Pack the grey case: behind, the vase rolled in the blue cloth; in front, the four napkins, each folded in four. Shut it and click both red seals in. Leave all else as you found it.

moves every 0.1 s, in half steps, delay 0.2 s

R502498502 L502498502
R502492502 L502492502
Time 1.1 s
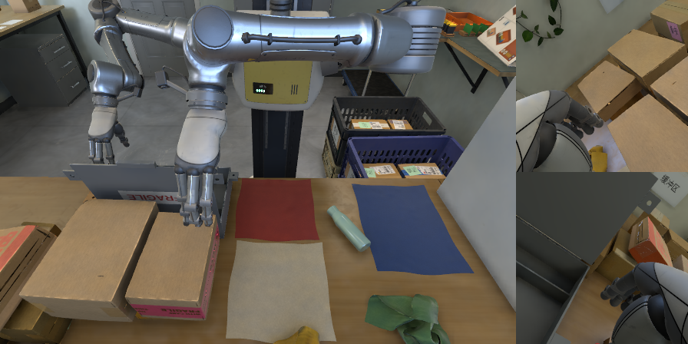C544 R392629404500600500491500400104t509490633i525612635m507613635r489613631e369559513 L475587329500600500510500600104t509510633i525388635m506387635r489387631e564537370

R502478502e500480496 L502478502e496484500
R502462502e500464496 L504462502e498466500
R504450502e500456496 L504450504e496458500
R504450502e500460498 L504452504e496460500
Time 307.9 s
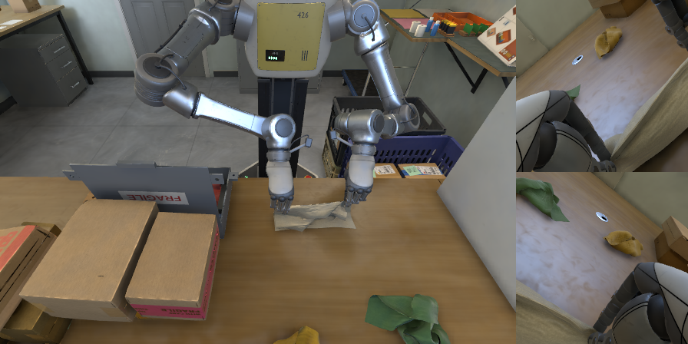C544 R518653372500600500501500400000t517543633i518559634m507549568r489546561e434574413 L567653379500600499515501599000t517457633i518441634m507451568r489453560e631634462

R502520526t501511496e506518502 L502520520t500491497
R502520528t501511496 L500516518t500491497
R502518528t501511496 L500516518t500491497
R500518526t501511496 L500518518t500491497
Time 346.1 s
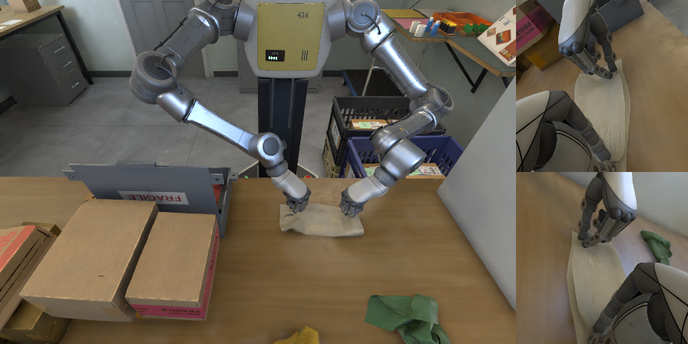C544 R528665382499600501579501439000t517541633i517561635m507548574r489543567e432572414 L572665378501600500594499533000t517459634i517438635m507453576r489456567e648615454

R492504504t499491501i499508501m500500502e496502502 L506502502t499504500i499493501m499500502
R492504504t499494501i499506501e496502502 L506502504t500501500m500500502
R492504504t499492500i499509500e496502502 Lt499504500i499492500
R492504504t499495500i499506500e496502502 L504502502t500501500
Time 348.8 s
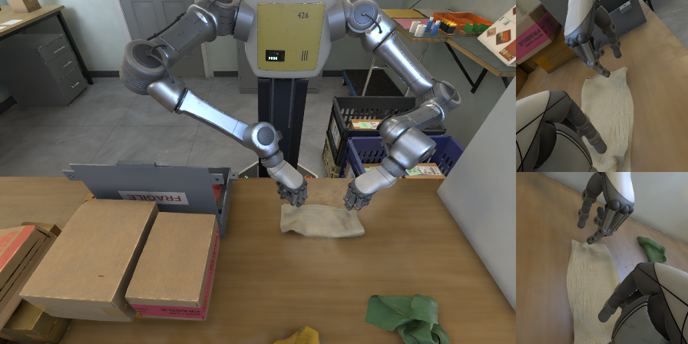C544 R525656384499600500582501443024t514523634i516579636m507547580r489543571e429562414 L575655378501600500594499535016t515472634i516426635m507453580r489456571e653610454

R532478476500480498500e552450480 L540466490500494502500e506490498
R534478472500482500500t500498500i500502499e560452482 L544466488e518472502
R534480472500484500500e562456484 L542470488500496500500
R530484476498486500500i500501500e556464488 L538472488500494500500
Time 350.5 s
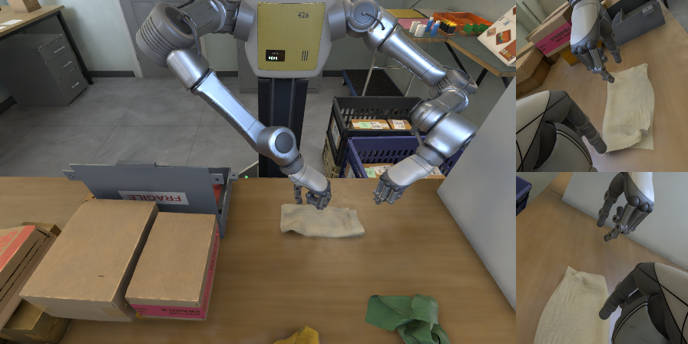C544 R539649373500600501594500467030t513519634i516583636m507547580r489543571e451545407 L590643373500600500591500541016t515472634i516426635m507453580r489456571e659601456

R524520498498484500500
R522522498500482500500
R518522498500482500500 L498498502
R514522500500482500500
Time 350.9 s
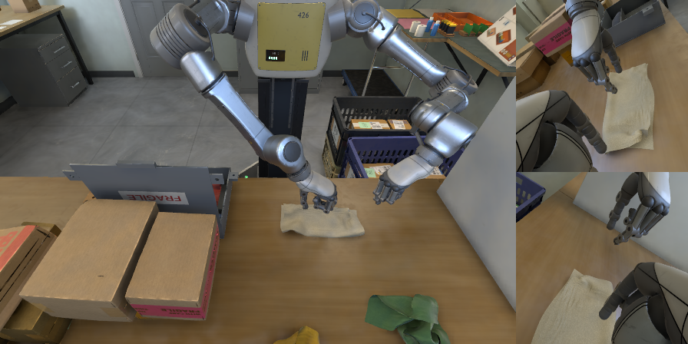C544 R544654372500600500598500478030t513519634i516583636m507547580r489543571e461545406 L590643373500600500591500541016t515472634i516426635m507453580r489456571e659601456

R510522500500486500500
R506522500498492500500
R502520502498496500500
R500516502500496500500
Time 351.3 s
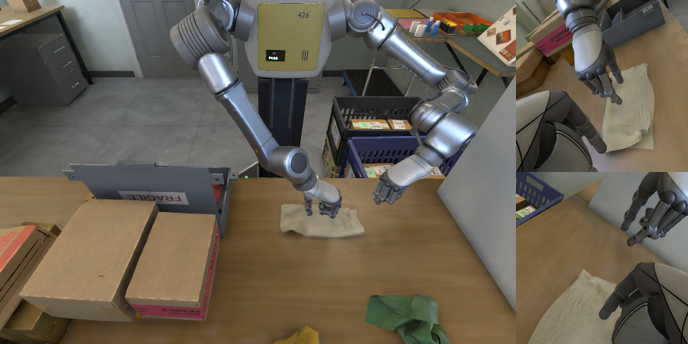C544 R547659371500600500599500488030t513519634i516583636m507547580r489543571e469547406 L591643373500600500591500541016t515472634i516426635m507453580r489456571e659601456

R500514504
R500508502
R498504502
hold
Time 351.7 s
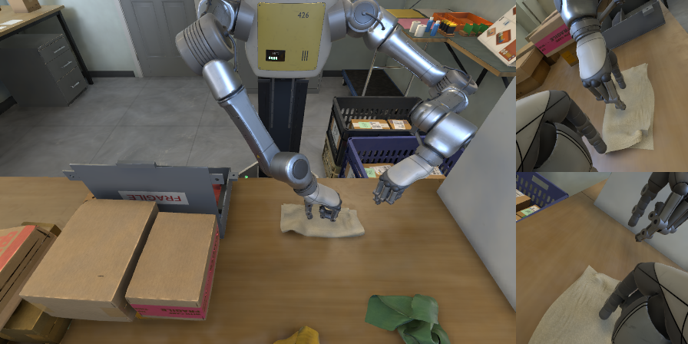C544 R547662371500600500599500490030t513519634i516583636m507547580r489543571e471549405 L590643373500600500591500541016t515472634i516426635m507453580r489456571e659601456

hold
hold
hold
R498502502
R498506502
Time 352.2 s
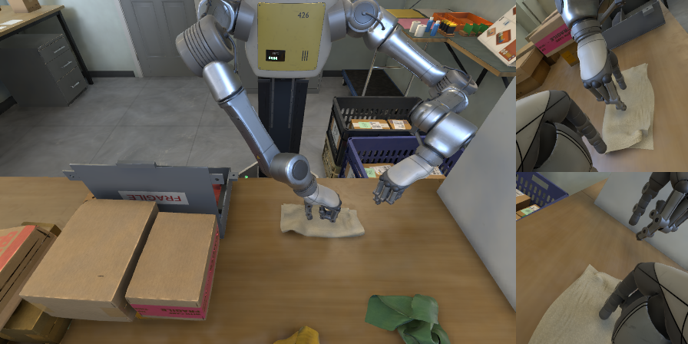C544 R547663371500600500599500490030t513519634i516583636m507547580r489543571e471550405 L590643373500600500591500541016t515472634i516426635m507453580r489456571e659601456

R498508504
R498508504
R498508502
R498506502
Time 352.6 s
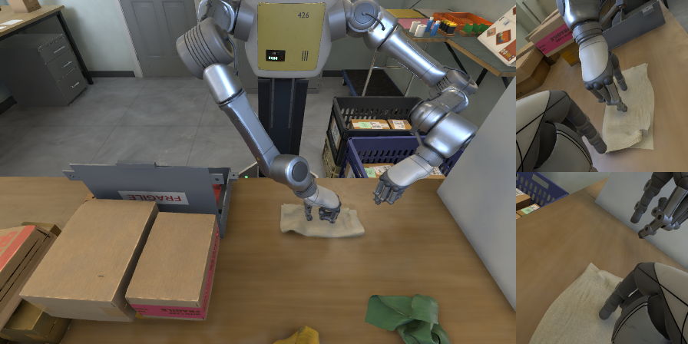C544 R547664371500600500599500490030t513519634i516583636m507547580r489543571e471551405 L590643373500600500591500541016t515472634i516426635m507453580r489456571e659601456

R498504502
hold
R498506502500500500500
hold
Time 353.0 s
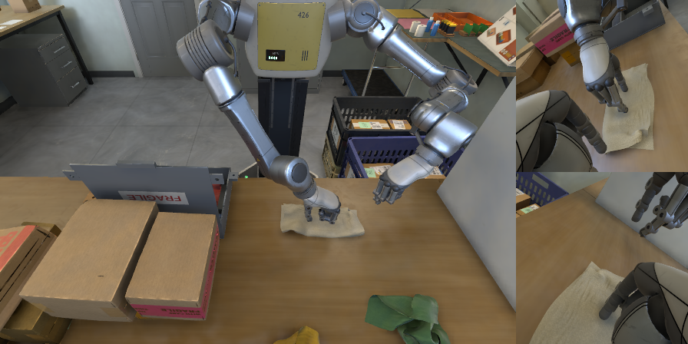C544 R547665371500600500600500490030t513519634i516582635m507547580r489543571e471552405 L590643373500600500591500541016t515472634i516426635m507453580r489456571e659601456

R496504502
Rt500502500i500499500
Rt500503500i500497500
Rt500508499i500492499m500500498r500500498
Rt501512498i501488498m500500496r500500497
Rt500511498i501489498r500500497
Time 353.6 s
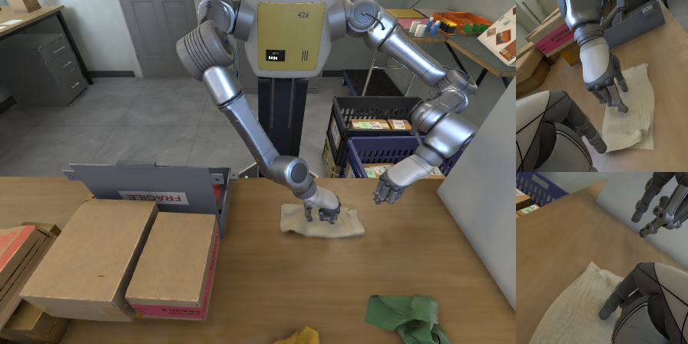C544 R547665371500600500600500490027t514521634i516580635m507547580r489543571e470552405 L590643373500600500591500541016t515472634i516426635m507453580r489456571e659601456

R498504504t500508499i501491499m500500497r500500497
Rt500506500i501494500m500500497r500500497
Rt499505500i500495500m500500497r500500497
R498504502t500505499i500495499m500500497r500501497
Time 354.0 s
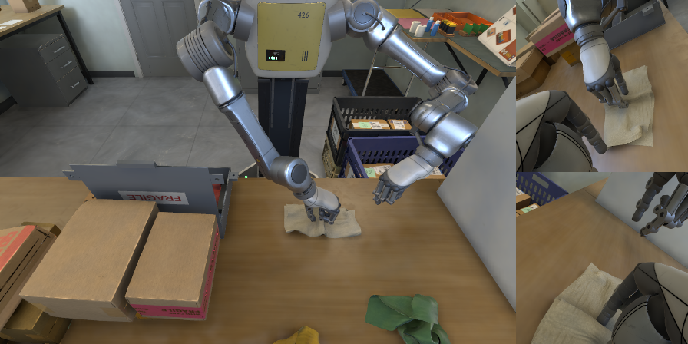C544 R547665371500600500600500490010t516532632i518569634m507547575r489543567e470553405 L590643373500600500591500541016t515472634i516426635m507453580r489456571e659601456

Rt500503500i500497500m500500497r500501497
Rt499501501i499500501m500500497r500501497
Rt499499501i499502501
Rt499498501i499503501m500500501r500500501
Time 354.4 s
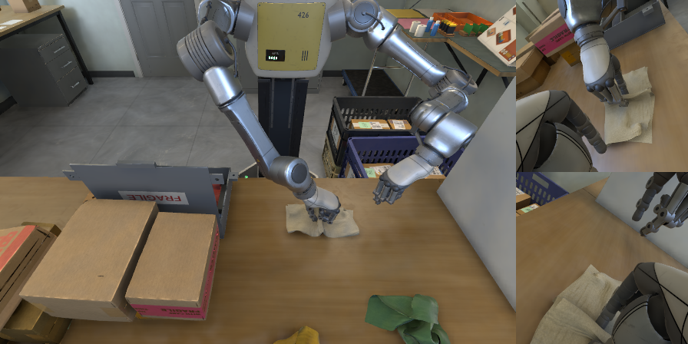C544 R547665371500600500600500490005t516535633i517565634m507547570r489545563e471552405 L590643373500600500591500541016t515472634i516426635m507453580r489456571e659601456

Rt499496501i499505501m500500505r500499506
Rt499494501i499507501r500500507
Rt499494501i499507501m500500508r500499506
Rt499493501i499506501r500500504
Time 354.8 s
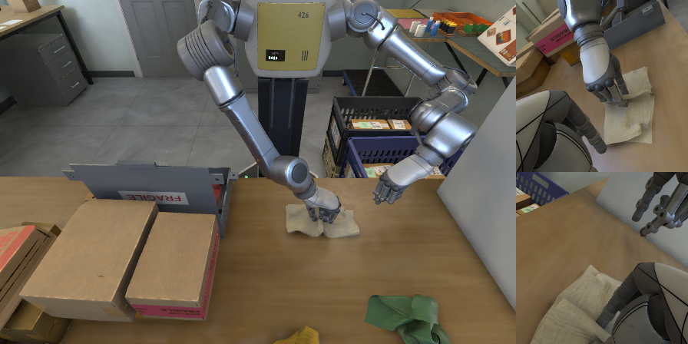C544 R547665371500600500600500490007t516534633i517568634m507547574r489544567e471552405 L590643373500600500591500541016t515472634i516426635m507453580r489456571e659601456

Rt499497501i499502501
Rt500502500i500500501
Rt500507499i501495499m500501498r500500498
Rt501511498i502491498m500500496r500500497
Rt500509498i501492498r500500497
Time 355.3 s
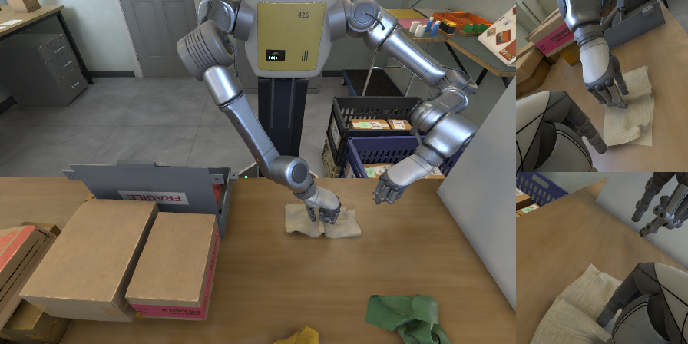C544 R547665371500600500600500490010t516532634i516570635m507547579r489544571e471552405 L590643373500600500591500541016t515472634i516426635m507453580r489456571e659601456

R498506504t500506499m500500497r500500497
Rt500502500i499500500m500500497r500500497
Rt499501500i499502500m500500497r500500497
Rt499500500i499502501m500500497r500501497
